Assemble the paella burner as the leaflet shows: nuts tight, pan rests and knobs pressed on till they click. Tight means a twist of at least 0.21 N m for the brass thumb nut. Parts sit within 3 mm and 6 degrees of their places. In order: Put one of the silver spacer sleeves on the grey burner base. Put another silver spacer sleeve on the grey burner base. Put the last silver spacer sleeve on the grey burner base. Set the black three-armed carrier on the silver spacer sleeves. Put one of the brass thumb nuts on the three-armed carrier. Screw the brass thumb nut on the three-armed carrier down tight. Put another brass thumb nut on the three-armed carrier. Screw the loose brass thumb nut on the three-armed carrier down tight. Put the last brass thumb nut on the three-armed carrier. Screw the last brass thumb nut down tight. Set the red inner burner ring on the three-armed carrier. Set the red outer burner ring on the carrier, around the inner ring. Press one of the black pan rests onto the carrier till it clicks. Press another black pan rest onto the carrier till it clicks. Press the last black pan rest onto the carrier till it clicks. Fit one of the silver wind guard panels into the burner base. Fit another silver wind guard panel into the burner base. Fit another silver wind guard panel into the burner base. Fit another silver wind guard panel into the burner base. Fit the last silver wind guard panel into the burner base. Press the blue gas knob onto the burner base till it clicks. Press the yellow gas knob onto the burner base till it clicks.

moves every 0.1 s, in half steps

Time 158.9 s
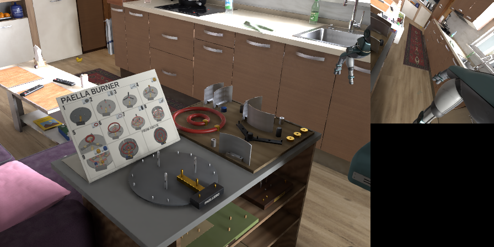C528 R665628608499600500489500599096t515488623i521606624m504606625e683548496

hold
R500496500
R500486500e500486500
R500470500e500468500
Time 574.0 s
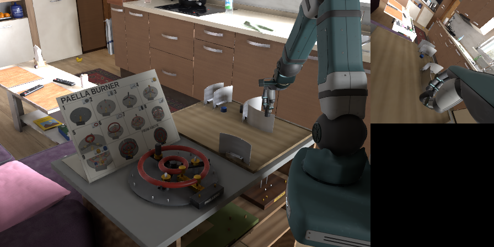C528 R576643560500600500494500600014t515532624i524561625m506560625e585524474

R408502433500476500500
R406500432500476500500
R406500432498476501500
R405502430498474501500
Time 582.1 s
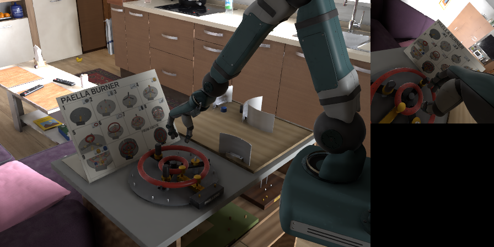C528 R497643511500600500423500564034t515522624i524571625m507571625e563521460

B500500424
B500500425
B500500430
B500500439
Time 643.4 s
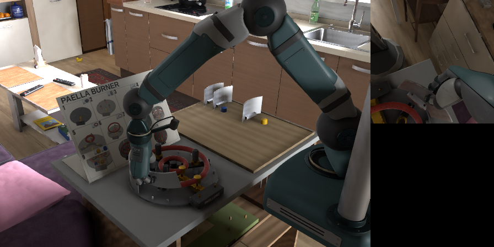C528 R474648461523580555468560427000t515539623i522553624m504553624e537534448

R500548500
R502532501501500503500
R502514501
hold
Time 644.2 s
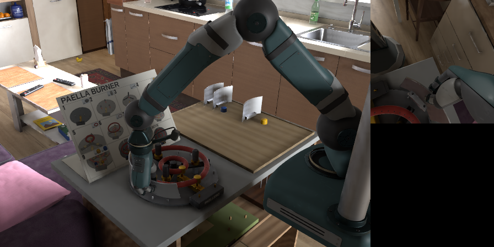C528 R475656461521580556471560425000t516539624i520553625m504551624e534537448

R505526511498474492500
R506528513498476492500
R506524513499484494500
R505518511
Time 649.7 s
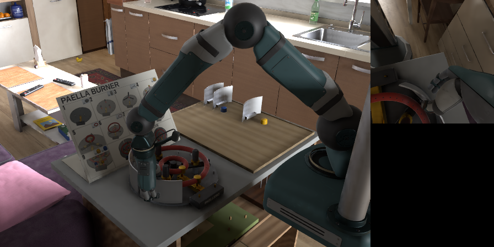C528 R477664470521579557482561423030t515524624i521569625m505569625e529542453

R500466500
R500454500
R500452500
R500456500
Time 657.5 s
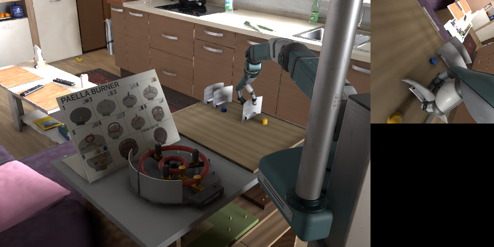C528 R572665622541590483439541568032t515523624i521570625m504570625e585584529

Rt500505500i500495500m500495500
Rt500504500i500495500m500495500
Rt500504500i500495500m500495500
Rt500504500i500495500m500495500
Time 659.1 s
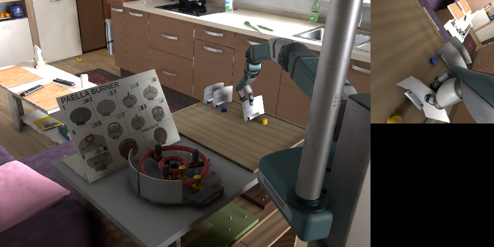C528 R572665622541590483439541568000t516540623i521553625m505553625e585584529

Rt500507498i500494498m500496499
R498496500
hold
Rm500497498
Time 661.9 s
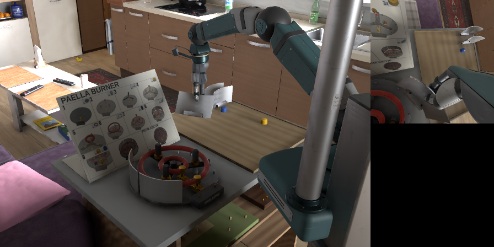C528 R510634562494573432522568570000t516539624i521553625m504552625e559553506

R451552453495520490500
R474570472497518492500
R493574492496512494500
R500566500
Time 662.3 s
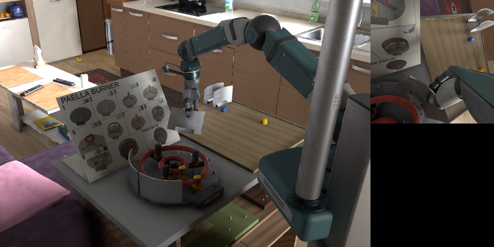C528 R503649555490571430535568564000t516539624i521553625m504552625e552559506

R502554502
R500542500
R500524498
hold
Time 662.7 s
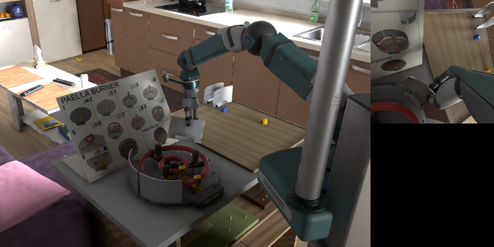C528 R503657555491571430535568564000t516539624i521553625m504552625e551563507

hold
hold
R502500502
hold
R504500502
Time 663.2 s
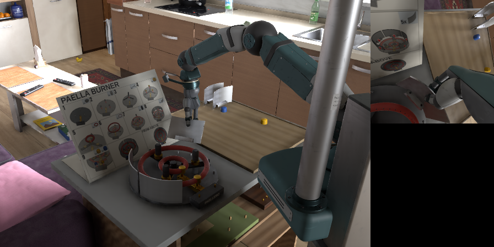C528 R503657555490571430535568564000t516539624i521553625m504552625e551563508

hold
R502500502
hold
hold
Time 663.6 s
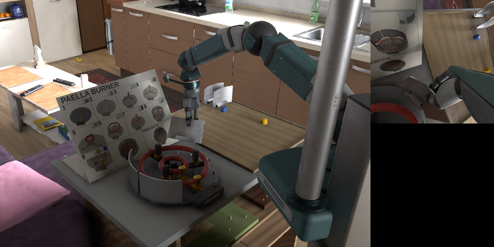C528 R503657555490571430535568564000t516539624i521553625m504552625e551563508

R500512494504490506500
R499524488507482510500
R497530484507478510500
R495530484505480508500t500513495
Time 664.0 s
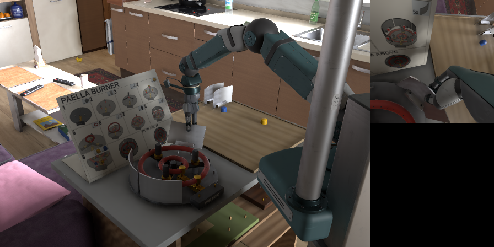C528 R503662553495573432522567571000t516539624i521553625m504552625e551561506

R497526484504488504500
R497516488502494502500
R499506492
R500502498
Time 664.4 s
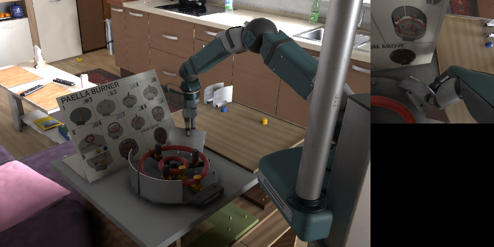C528 R502665551497574433518567572000t516539624i521553625m504552625e550561505

hold
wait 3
R500498500
R500498498
hold
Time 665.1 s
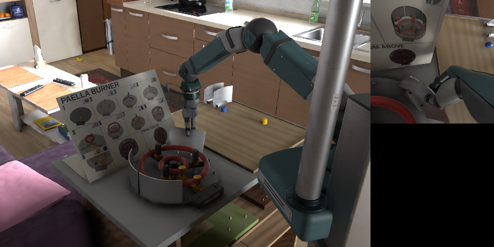C528 R502665551496574433518567572000t516539624i521553625m504552625e550561505

hold
hold
R500500502498502500500
R502500504498502498500
hold
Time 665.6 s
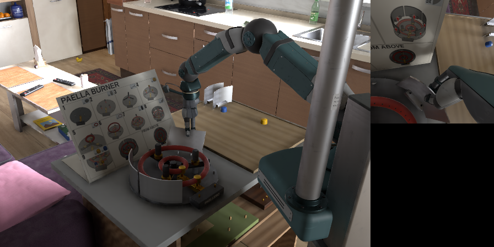C528 R502665551496574432519567572000t516539624i521553625m504552625e550561506

hold
hold
R500500500
R500504500
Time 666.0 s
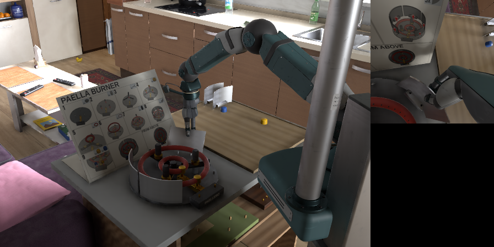C528 R502665551496574432519567572000t516539624i521553625m504552625e550561506

R500506500
R500506500
R500506500
R502506500
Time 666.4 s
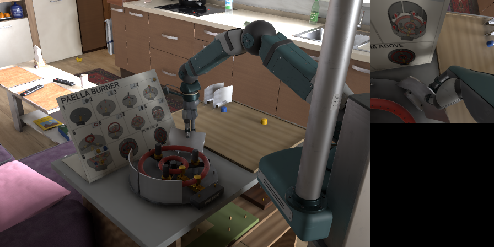C528 R502667551497573432519567572000t516539624i521553625m504552625e550562506

R502506500
R500500496
R499496492
R497494490500498500500
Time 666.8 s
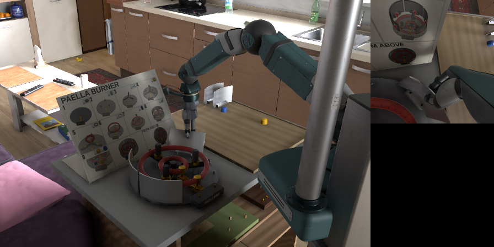C528 R502667550496574432519567572000t516539624i521553625m504552625e550562506

R497496488
R497496488500498500500
R497496490500498500500
R499498490
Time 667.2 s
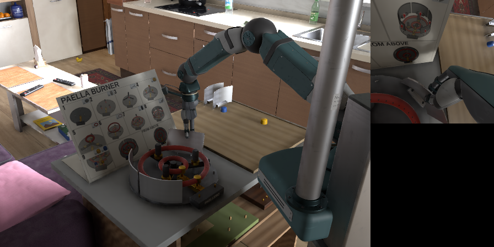C528 R501665549497574433518567572000t516539624i521553625m504552625e550560505

R499498490500498500500
R499498488
R497498488498498500500
R497498488
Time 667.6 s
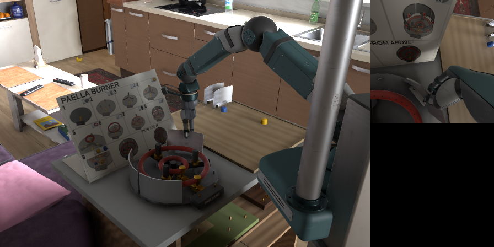C528 R501665547498574433517567573000t516538624i521554625m504553625e549559504

R497500486498498500500
R502500500500500500500
R504504504t498514495m501495498
hold
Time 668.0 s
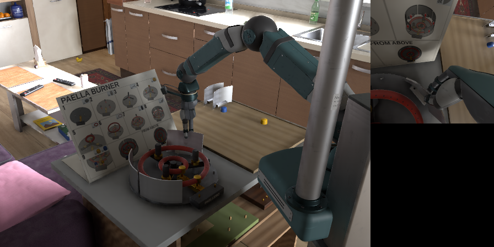C528 R500665547498574433517566573000t516538624i521554625m504553625e549559503

R504502500
hold
hold
R502502498498498498500
R502502494
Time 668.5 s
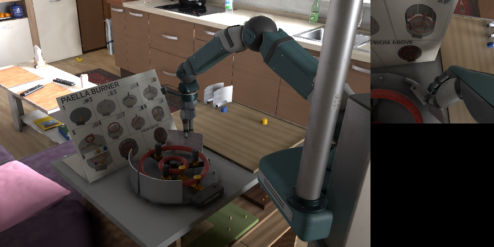C528 R500665547498574433517567573001t516538624i521554625m504553625e549559503

R503500492
R503500488498498500500
R503500488
R503500486498498498500
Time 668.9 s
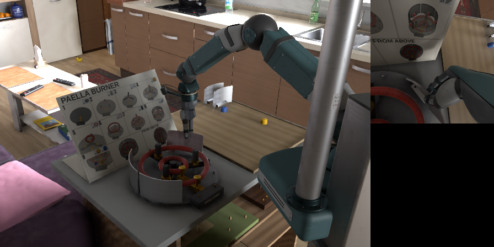C528 R500664545498574433516566573003t515538624i521555626m504555626e549558503

R503500488m500493496
R503502490
R504506494
hold
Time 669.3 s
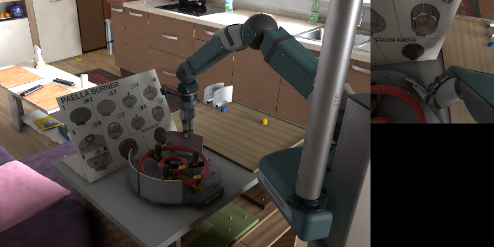C528 R500664544499574433516566573004t515537624i521556626m504556626e549557502

R506508496
hold
hold
R500498500500500500500
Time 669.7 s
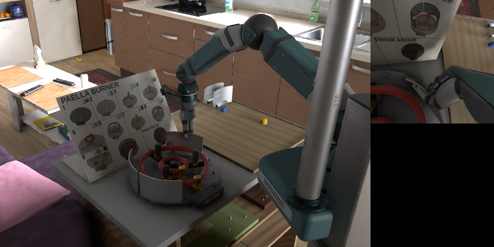C528 R500664545498574433516566573004t515537624i521556626m504556626e549557502

hold
R500500498
hold
hold
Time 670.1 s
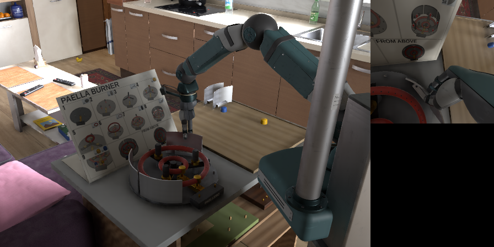C528 R500664545498575433516566574004t515537624i521556626m504556625e549557502

R504504496t500507498i500493498m500496499
R508506495496498498500t499500500i500499500m500499500
R508508495t500498500i500502500m500502500
Rt500498500i500504500m500505500
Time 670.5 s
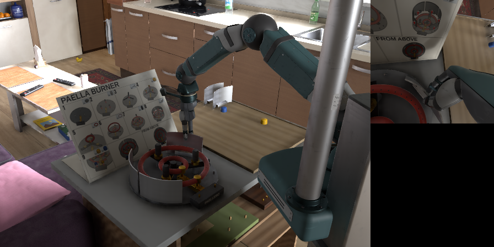C528 R500665544499574433515567573010t515533625i521558626m503556625e549557502

Rt500492499i500512499m500511499
Rt500489499i500514499m500512500
Ri500510499
R502498502t500497500i500502500
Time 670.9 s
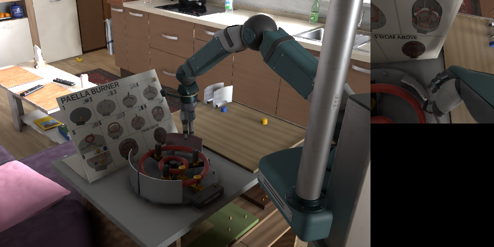C528 R501665544500574432516567573032t515523624i521571625m503569625e549558502

Rm501501500
Ri500498500
R500500500
Ri500499500
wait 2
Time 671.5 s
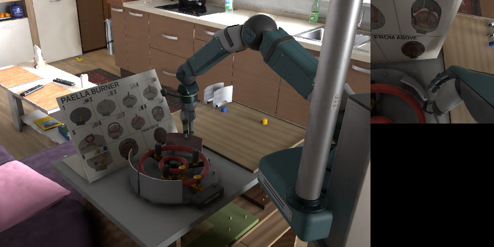C528 R501665544499574432516567573030t516524624i521569625m504569625e549558502

R500484500
R500466500
R500452500500500500500
R502452498t500501500
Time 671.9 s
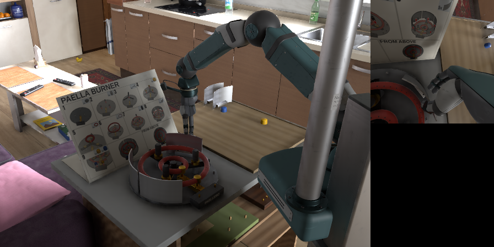C528 R501658544499574432516567573030t516524624i521569625m504569625e550555501

R500454500
R500462500
R500476500
hold
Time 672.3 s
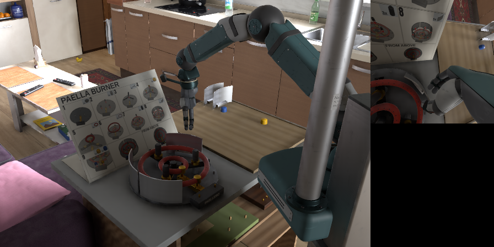C528 R501651544499574432516567573029t516524624i521569625m504569625e552551499

R500498500
hold
R502496500
R504476498
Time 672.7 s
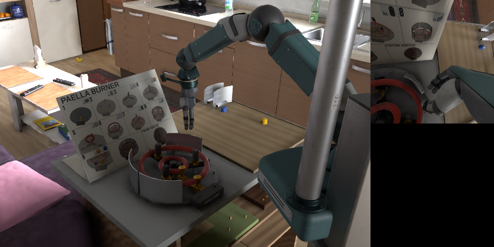C528 R501651544500574432516567573029t516525624i521569625m504569625e552551499

R512456493
R536460476500502500500
R559476462500504500500
R567490458500506500500
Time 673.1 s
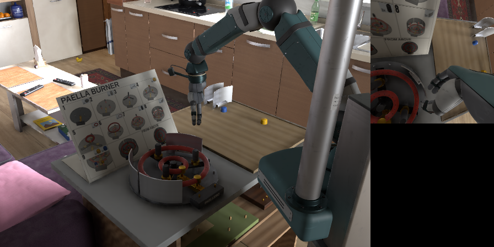C528 R509644538498574433517567573029t516525624i521569625m504569625e557542494

R558496464
R535500478498502500500
R513500491
hold
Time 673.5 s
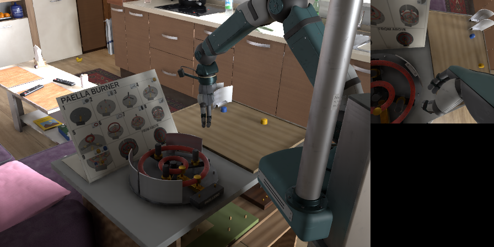C528 R516644534497574432518567572029t516525624i521569625m504569625e562536491

hold
R500500500500500500500
B500500495
B500500487
B500500476
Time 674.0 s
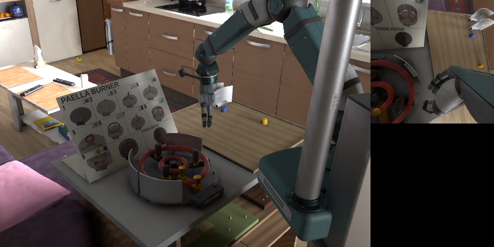C528 R517644535496574432520567572029t516525624i521569625m504569625e563536491

R502500502 B500500466
B500500457
B500500449
R502498502 B500500441
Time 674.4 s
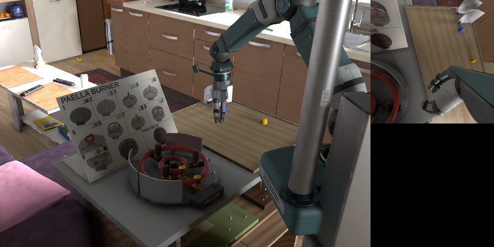C528 R530644545488574433528567569029t516525624i521569625m504569625e570536496

R502498502500502500500 B500500435
B500500429
B500500424
B500500419
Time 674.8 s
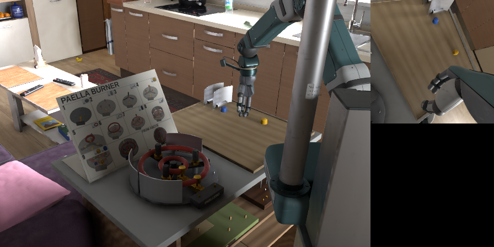C528 R554643557474574437542567562029t516525624i521569625m504569625e584536501

R502500499 B500500417
B500500416
B500500416
B500500416
